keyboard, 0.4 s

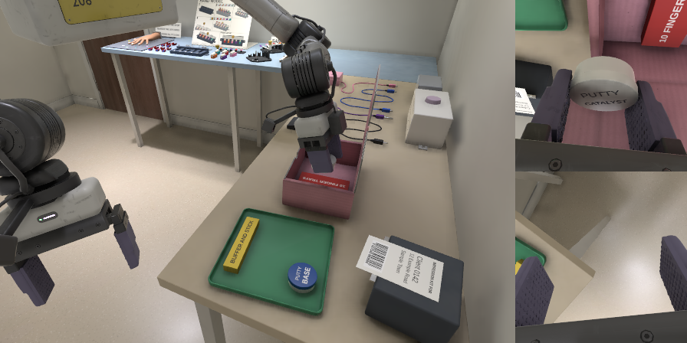R -213 304 225, 22 94 -26, -92 11 -39, 94. L 134 328 499, 30 94 -18, 50 0 86, 48. Base. Camera 464, -1 58 81, 100 2 0

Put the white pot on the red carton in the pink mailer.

L> d41 f39 w50 q8 x3
